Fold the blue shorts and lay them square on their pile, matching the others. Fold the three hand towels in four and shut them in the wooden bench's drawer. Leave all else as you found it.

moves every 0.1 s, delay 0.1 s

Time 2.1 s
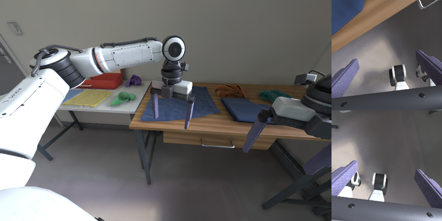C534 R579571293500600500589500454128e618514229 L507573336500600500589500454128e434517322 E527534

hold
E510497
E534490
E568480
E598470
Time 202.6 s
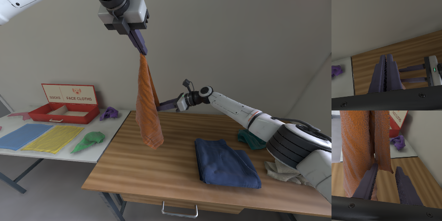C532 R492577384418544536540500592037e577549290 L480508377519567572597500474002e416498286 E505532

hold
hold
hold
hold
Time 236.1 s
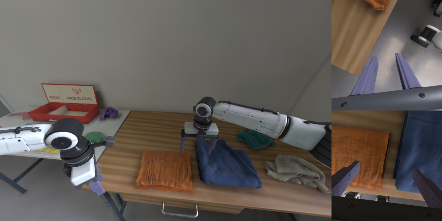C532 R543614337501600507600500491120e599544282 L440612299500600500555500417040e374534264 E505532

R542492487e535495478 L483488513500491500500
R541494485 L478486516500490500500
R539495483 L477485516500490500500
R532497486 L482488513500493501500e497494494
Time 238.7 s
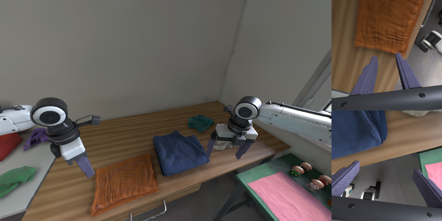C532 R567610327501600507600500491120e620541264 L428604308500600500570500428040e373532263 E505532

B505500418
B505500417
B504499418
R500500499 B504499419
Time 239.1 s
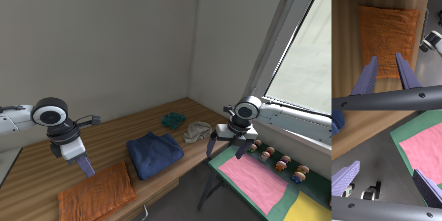C532 R567610327501600507600500491120e620541264 L428604308500600500570500428040e374532263 E505532

B504500420
B504500422
B504500425
R500500500 B504500430
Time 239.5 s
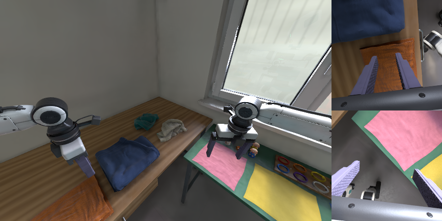C532 R567610327500600507600500491120e620541264 L428604308500600500570500428040e373532262 E505532

B504500434
B503500439
B503500445
B502499451
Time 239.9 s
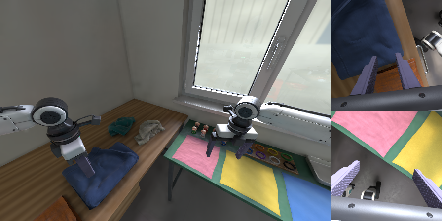C532 R567610327500600507600500491120e619541265 L428604308500600500570500428040e373532261 E505532

R499500500 L499500500 B502499457
B502500464
B502500472
R499500501 B501500480
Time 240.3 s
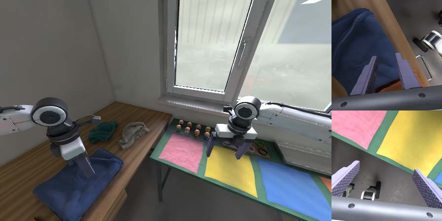C532 R567610327500600507600500491120e619541267 L428604308500600500570500428040e372532260 E505532

L499500499 B501500488
R499500500 B501500495
B507500499
B520500500
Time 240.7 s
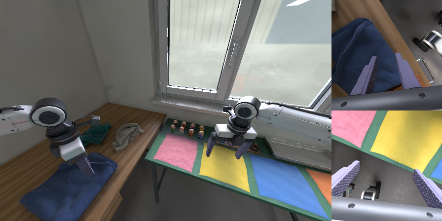C532 R567610328501600507600500491120e618541269 L428604308500600500570500428040e371532259 E505532

B535500500
B547500501
B555500501
B560500500
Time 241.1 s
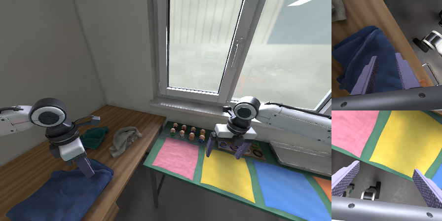C532 R567610328501600507600500491120e618541271 L428604308500600500570500428040e372532261 E505532

B560500500
R500500501 B556500500
B549500500
B539500500
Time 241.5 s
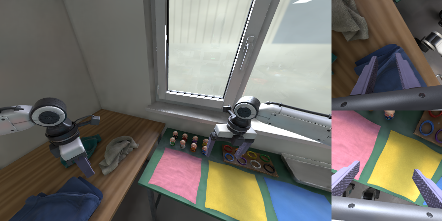C532 R567610328501600507600500491120e618541270 L428604307500600500570500428040e372532260 E505532

B526500500
B512500500
B502500504
B499500510
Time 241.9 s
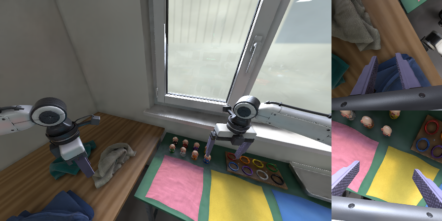C532 R567610328501600507600500491120e617541268 L428604307500600500570500428040e371532257 E505532

B500500519
B501500528
L499500500 B503500536
R499500500 B503500543
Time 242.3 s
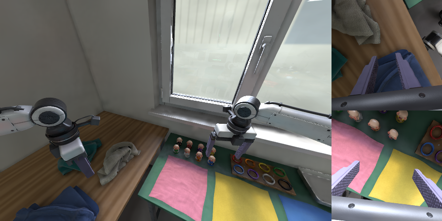C532 R567610328501600507600500491120e617541270 L428604307500600500570500428040e371532256 E505532

B504500551
B504501557
B504501563
R499499500 B504500568
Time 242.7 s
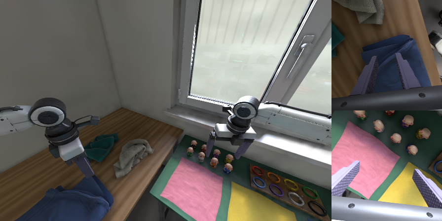C532 R567610328501600507600500491120e616541271 L428604307500600500570500428040e370532255 E505532

R499499500 L499500499 B504500573
B505500577
B505500579
B505500581
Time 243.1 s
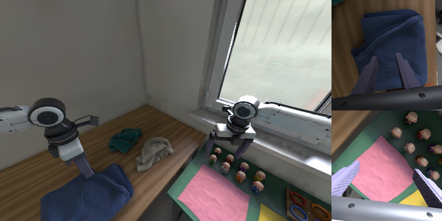C532 R566610328501600507600500491120e616541272 L427604307500600500570500429040e370533254 E505532

R500500500 B505501582
B505501582
B504501580
B504500579
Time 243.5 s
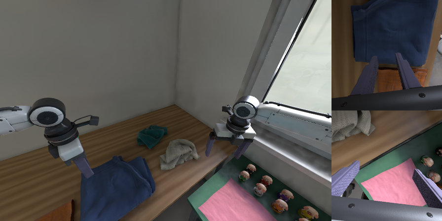C532 R566610328501600507600500491120e617541268 L427604307500600500570500428040e371532257 E505532

B504500576
B505500572
B504500568
B504500563
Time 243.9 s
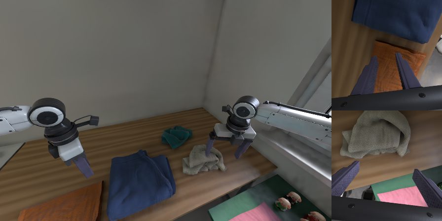C532 R566610328501600507600500491120e616541272 L427604307500600500570500428040e370533254 E505532

B503500556
R501500500 B503500549
B503500542
R501500499 L501500500 B502500535
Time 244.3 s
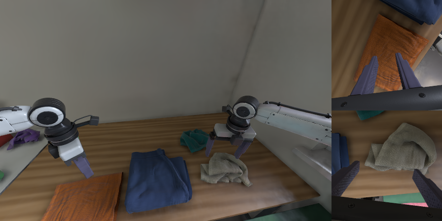C532 R567610328501600507600500491120e617541270 L427604307500600500570500428040e370533256 E505532

L501500501 B501500527
B501500518
B501500509
R501500500
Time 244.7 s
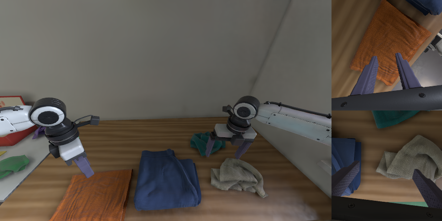C532 R567610328501600507600500491120e618541268 L428604307500600500570500428040e371532258 E505532

R501500500 L501500500
hold
hold
hold
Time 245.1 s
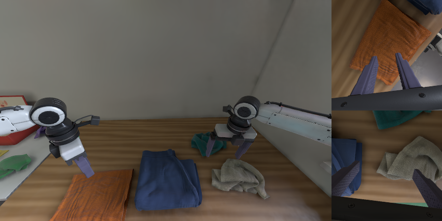C532 R567610328501600507600500491120e618541268 L428604307500600500570500428040e371532258 E505532

E491505
E470517
E446532
E434539
E444533
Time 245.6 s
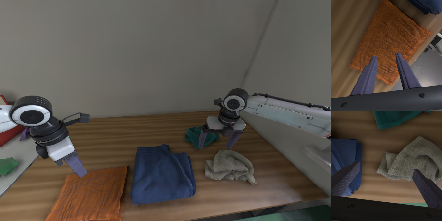C536 R552608337500600507600500505120e611539285 L417602297500600500579500439040e368530240 E497537

hold
hold
hold
hold
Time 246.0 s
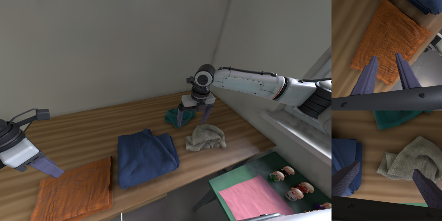C541 R534605344499600507598500520120e600537302 L407600284500600500588500452040e367528221 E488542

hold
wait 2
R498500511
R495501523501500500500
R493502534502500500500
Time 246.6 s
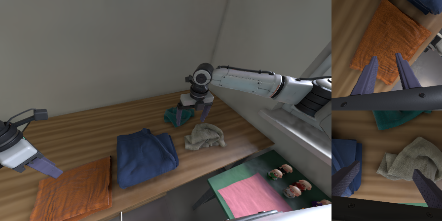C541 R533605347498600507598500520120e597537304 L407599284500600500588500452040e367528220 E488542

R491502542503500501503
R490501546
R490502546503500500500
R490502546503500500500e462499511
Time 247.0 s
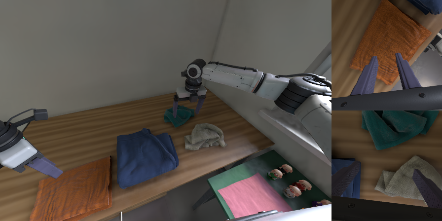C542 R530606365498600509598500520121e584539309 L407599284500600500588500452040e367528220 E488542

R491502545503500500500e459499509
R493501536503501500500e466499505
R495501525
R497499514502500500500
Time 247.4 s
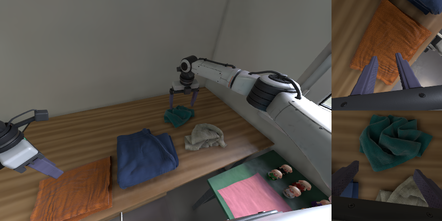C542 R526607382498599512598500520123e568538312 L407600284500600500588500452040e368528220 E488542

R499499505
hold
hold
hold
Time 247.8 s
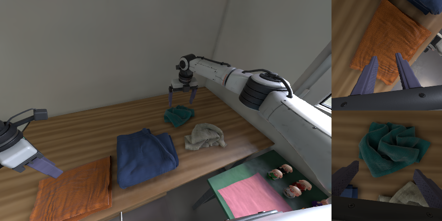C542 R526607384498599513598500520123e567538312 L407599284500600500588500452040e367528220 E488542

hold
R499503498500496500496
R498506495499491499486
R497508492499487499500
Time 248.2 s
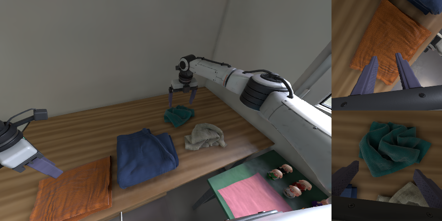C542 R525608383497599513596499526123e568539312 L407599284500600500588500452040e367528220 E488542

R496509491499484499477
R496510490498483498500
R496511490498483498488
R496511490498482498500
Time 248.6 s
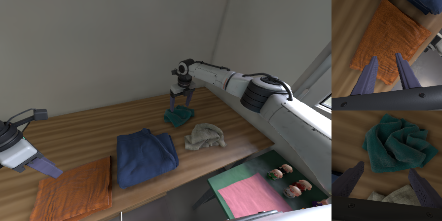C542 R523612379497599510587498549090e569541311 L407599284500600500588500452040e367528220 E488542

R497511490498482498490
R496511490498483498500
R496511490499483499490
R497512491499483499500
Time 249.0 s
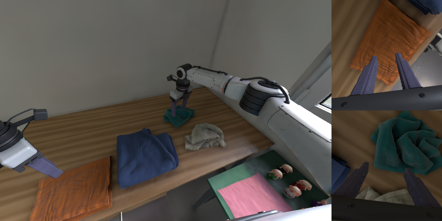C542 R522617375497600507570497571070e570544311 L407599284500600500588500452040e368528220 E488542

R498513492498483498490e498502499
R497514492498482498500
R496515493498482499490
R498518493498483499500
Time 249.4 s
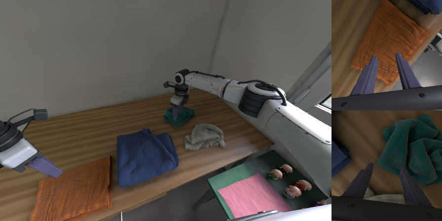C542 R521624371498600503549498587050e568546311 L407600284500600500588500452040e367528220 E488542

R498518494499483499490
R498518494499483499500
R498517495498483499496
R499514496499487499500
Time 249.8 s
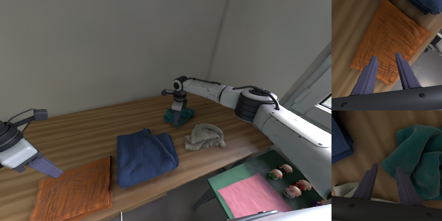C542 R520631369499600500525500597036e566550311 L407600284500600500588500452040e367528220 E488542

R499510497499491499500
R499505499500495500500
hold
R501500500500500500500
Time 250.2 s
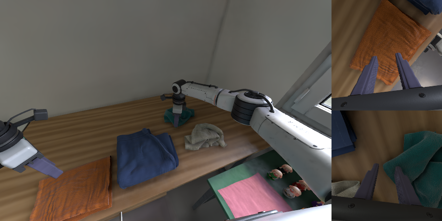C542 R519634368500600500516500599036e565551310 L407600284500600500588500452040e367528220 E488542

hold
hold
R499504500
R500508500
R500513500
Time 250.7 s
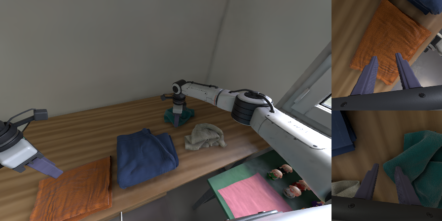C542 R519635368500600500516500599036e565552310 L407600284500600500588500452040e367528220 E488542

R500515500
R500516500
R501516500
R500513500500500499500
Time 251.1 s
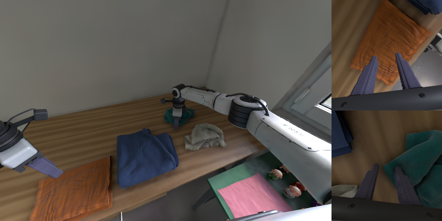C542 R520642368500600500516500599036e562556309 L407600284500600500588500452040e367528220 E488542

R500509500
hold
hold
R501507500
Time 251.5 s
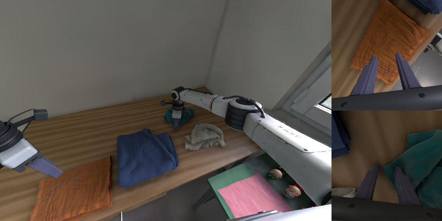C541 R519643369501600500516499599036e561556310 L407600284500600500588500452040e367528221 E488542

hold
hold
R501507500499500500494
R501507502499500500488
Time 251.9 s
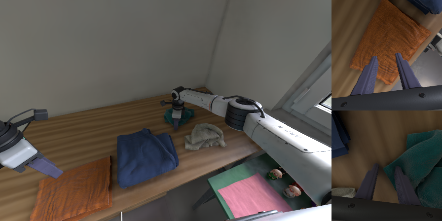C541 R520643369501600501516499599036e561556310 L407600284500600500588500452040e367528221 E488542

R501507503
R502507503499500500482
R502507502
R501507500498500500493
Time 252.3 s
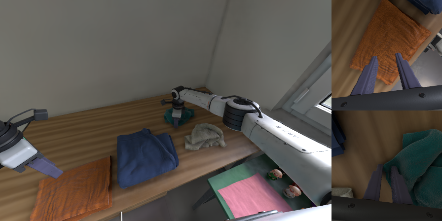C541 R520643371500600501516499599012e559556309 L407600284500600500588500452040e367528221 E488542

R501507501
R501507500499500500496
R502507502
R502507501
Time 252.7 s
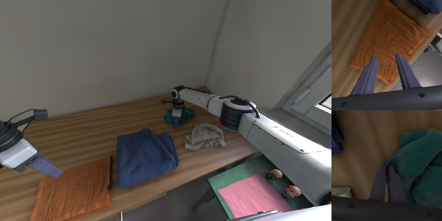C541 R520643372500600501516499599007e556556309 L407600284500600500588500452040e367528221 E488542

R502508501
R502508501
hold
hold
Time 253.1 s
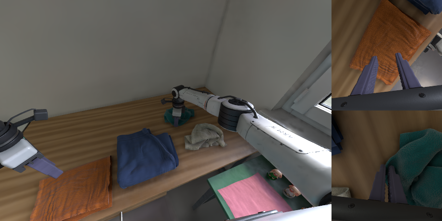C541 R520643373500600500516500599007e555557309 L407600284500600500588500452040e367528221 E488542

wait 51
R502496501501499500500
R502483502503498501500e525488505
R502467503506497502500e536480506
R501454503507497503495e539475503
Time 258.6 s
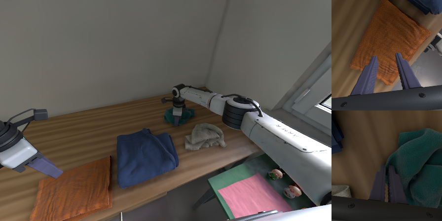C542 R520638373499600504514496599006e565552310 L407600284500600500588500452040e367528220 E488542

R501449503508496503500e534475502
R500450503508495502500e529476499
R499451503508495502500e524477498
R499450503509495502500e522477497
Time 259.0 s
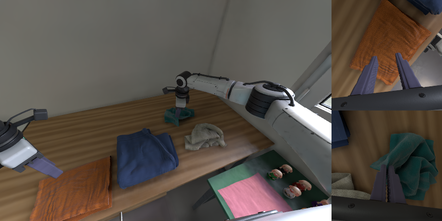C542 R520617374495599516508484598004e578541310 L407600284500600500588500452040e367528220 E488542

R499450502510495502500e521477497
R499450502510495502500
R498451502510495502500
R498450502510495501500
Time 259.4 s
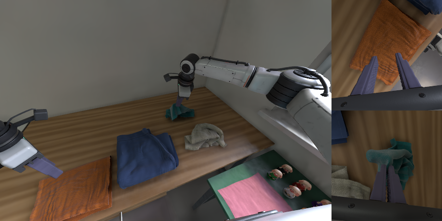C542 R520594375490595530502470595004e586532308 L407600284500600500588500452040e367528220 E488542

R498450501510495501500
R498450500510494502500
R498450500510494502500e512482493
R498450500510495501500e509480493
